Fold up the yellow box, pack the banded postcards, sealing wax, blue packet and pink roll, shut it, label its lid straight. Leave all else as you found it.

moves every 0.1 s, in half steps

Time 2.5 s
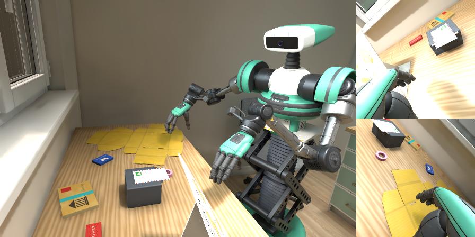C517 R507600511500600500417499444096t515488623i521606624m504606625r487607622l472604602e561576600 L544594403500600499583501556096t515512623i521394624m504394625r487393622l472396602e636592427

hold
E503511
E512536
E522568
E530592
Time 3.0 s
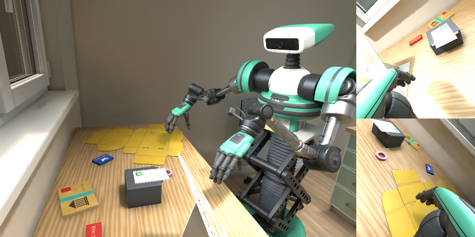C517 R507600511500600500417499444096t515488623i521606624m504606625r487607622l472604602e561576600 L544594403500600499583500556096t515512623i521394624m504394625r487393622l472396602e636592427

E531595
E524576
hold
hold
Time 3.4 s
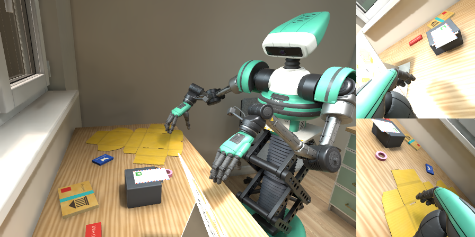C517 R507600511500600500417499444096t515488623i521606624m504606625r487607622l472604602e561576600 L544594403500600499583500556096t515512623i521394624m504394625r487393622l472396602e636592427

hold
hold
hold
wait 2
R501486520500484500500 L538492490500510500500
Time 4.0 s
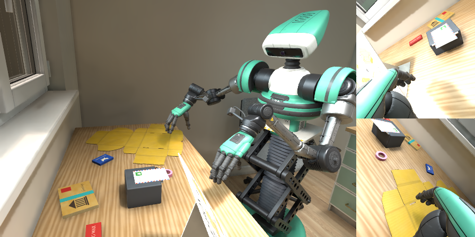C517 R507600511500600500417499444096t515488623i521606624m504606625r487607622l472604602e561576600 L544594403500600499583501556096t515512623i521394624m504394625r487393622l472396602e636592427

R502472540500470500500 L578486478500522500500
R505460549500460500500 L601482469500528500500
R506460548500460500500 L601484472500528500500
R503462548501460498500 L600484471501528498500
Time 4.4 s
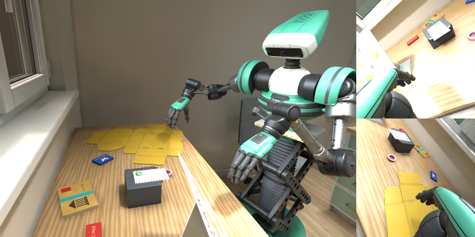C517 R508594519499600500433499425096t515488623i521606624m504606625r487607622l472604602e565569608 L561591398499600499591501542096t515512623i521394624m504394625r487393622l472396602e649594422

R501466549501460498500 L597484472501530498500
R502466550500460500500 L598484470501530498500
R502466550500462500500 L600484471501528498500
R505466549501462498500 L600482471501528498500
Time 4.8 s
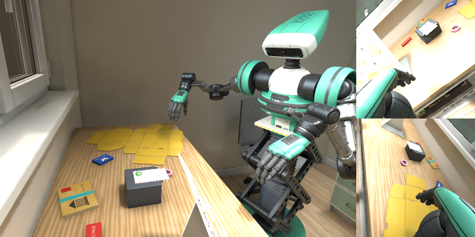C517 R509587529499600499456499410096t515488623i521606624m504606625r487607622l472604602e569569611 L581588392499600499597501522096t515512623i521394624m504394625r487393622l472396602e664595419

R503470546501462498500 L600484471501528498500e570488490
R501480530500474500500 L600486471501528498500e590472479
L600484471501528498500e597462479
L600482471503528499500e593458484
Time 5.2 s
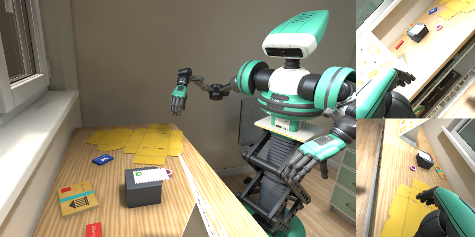C517 R509583536500600499473499404096t515488623i521606624m504606625r487607622l472604602e569569611 L598585387500600499600500505096t515512623i521394624m504394625r487393622l472396602e681590416

L594482472503526499500e578462492
L561490481501518498500e549476495
L524496492e519488496
hold
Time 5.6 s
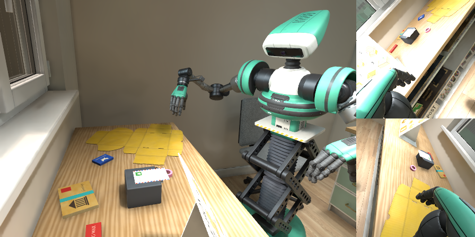C517 R509583536500600499473499404096t515488623i521606624m504606625r487607622l472604602e569569611 L614583383500600500599500490096t515512623i521394624m504394625r487393622l472396602e691585415

hold
B501500499
B504498492
B511494479
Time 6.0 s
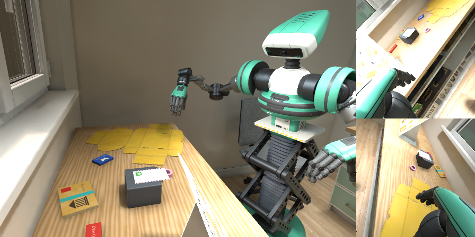C517 R509582536500600499473499404096t515488623i521606624m504606625r487607622l472604602e569569611 L612583383500600500599500489096t515512623i521394624m504394625r487393622l472396602e690585415

B520488463
B528484448
B534480437
L495500502500500500500 B538477429
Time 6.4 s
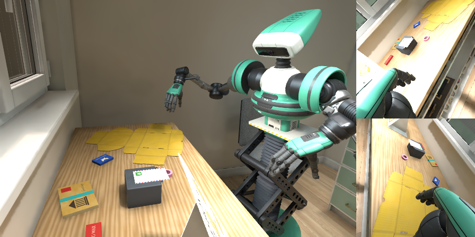C517 R501583554500600500460500408096t515488623i521606624m504606625r487607622l472604602e571569620 L583583388500600500597500476096t515512623i521394624m504394625r487393622l472396602e664585409

B540476425
B539476424
B537477427
B534479434
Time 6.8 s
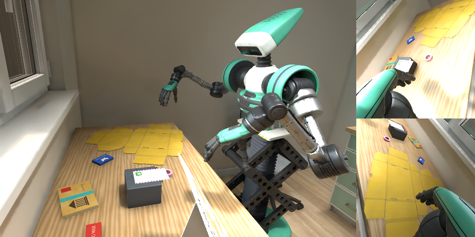C517 R493583580500600500444500417096t515488623i521606624m504606625r487607622l472604602e575569634 L543583402500600500591500459096t515512623i521394624m504394625r487393622l472396602e623585408

B529483444
B522487458
R504496499 B514492473
hold
